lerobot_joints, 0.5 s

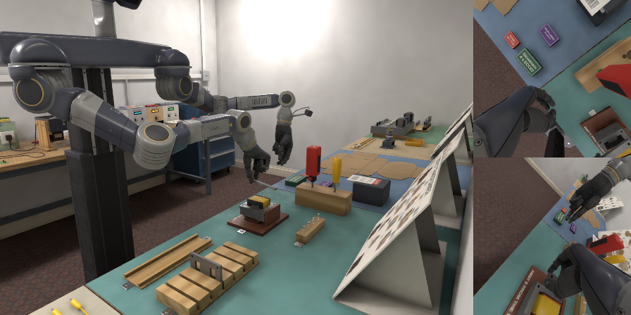R joints -34 65 -65 53 57 -62 -11, 346 318 126, 6 -10 -99, 0 99 -10, 3, tips 15 33 124, 16 57 125, 7 45 63, -10 43 56, -22 42 51. L joints 95 71 -78 74 81 -100 68, 335 509 162, 0 -77 -64, 0 -64 77, 9, tips 18 -56 117, 21 -80 126, 4 -80 125, -9 -33 67, -20 -34 62. Torso joints 630. Base. Camera 934 -541 479, -59 77 -25, 79 61 -2
{"right_j1.pos": -34.2, "right_j2.pos": 65.1, "right_j3.pos": -64.6, "right_j4.pos": 53.2, "right_j5.pos": 57.1, "right_j6.pos": -62.1, "right_j7.pos": -11.0, "right_grip.pos": 3, "right_thumb_x.pos": 15.2, "right_thumb_y.pos": 32.8, "right_thumb_z.pos": 123.7, "right_index_x.pos": 16.0, "right_index_y.pos": 57.0, "right_index_z.pos": 125.3, "right_middle_x.pos": 6.8, "right_middle_y.pos": 44.8, "right_middle_z.pos": 63.1, "right_ring_x.pos": -10.4, "right_ring_y.pos": 42.5, "right_ring_z.pos": 56.2, "right_little_x.pos": -21.8, "right_little_y.pos": 41.6, "right_little_z.pos": 51.4, "left_j1.pos": 94.9, "left_j2.pos": 71.0, "left_j3.pos": -78.4, "left_j4.pos": 74.1, "left_j5.pos": 80.7, "left_j6.pos": -100.2, "left_j7.pos": 67.7, "left_grip.pos": 10, "left_thumb_x.pos": 18.2, "left_thumb_y.pos": -56.2, "left_thumb_z.pos": 117.0, "left_index_x.pos": 21.2, "left_index_y.pos": -80.4, "left_index_z.pos": 125.5, "left_middle_x.pos": 3.9, "left_middle_y.pos": -80.2, "left_middle_z.pos": 125.2, "left_ring_x.pos": -9.3, "left_ring_y.pos": -33.2, "left_ring_z.pos": 67.3, "left_little_x.pos": -19.6, "left_little_y.pos": -33.8, "left_little_z.pos": 61.9, "t1.pos": 629.5, "forward.pos": 0.0, "left.pos": 0.0, "turn_left.pos": 0.0}

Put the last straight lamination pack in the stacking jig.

{"right_j1.pos": -33.4, "right_j2.pos": 61.6, "right_j3.pos": -63.5, "right_j4.pos": 51.0, "right_j5.pos": 56.9, "right_j6.pos": -59.3, "right_j7.pos": -9.4, "right_grip.pos": 0, "right_thumb_x.pos": 20.2, "right_thumb_y.pos": 63.9, "right_thumb_z.pos": 109.6, "right_index_x.pos": 21.9, "right_index_y.pos": 26.5, "right_index_z.pos": 108.8, "right_middle_x.pos": 6.7, "right_middle_y.pos": 44.8, "right_middle_z.pos": 62.9, "right_ring_x.pos": -10.7, "right_ring_y.pos": 42.8, "right_ring_z.pos": 55.8, "right_little_x.pos": -21.1, "right_little_y.pos": 41.0, "right_little_z.pos": 51.7, "left_j1.pos": 94.9, "left_j2.pos": 71.0, "left_j3.pos": -78.4, "left_j4.pos": 74.1, "left_j5.pos": 80.7, "left_j6.pos": -100.2, "left_j7.pos": 67.8, "left_grip.pos": 9, "left_thumb_x.pos": 18.1, "left_thumb_y.pos": -55.4, "left_thumb_z.pos": 116.9, "left_index_x.pos": 20.3, "left_index_y.pos": -80.6, "left_index_z.pos": 125.7, "left_middle_x.pos": 3.5, "left_middle_y.pos": -80.3, "left_middle_z.pos": 125.1, "left_ring_x.pos": -9.6, "left_ring_y.pos": -33.3, "left_ring_z.pos": 66.7, "left_little_x.pos": -18.2, "left_little_y.pos": -33.6, "left_little_z.pos": 61.7, "t1.pos": 629.5, "forward.pos": 0.1, "left.pos": 0.0, "turn_left.pos": 0.0}
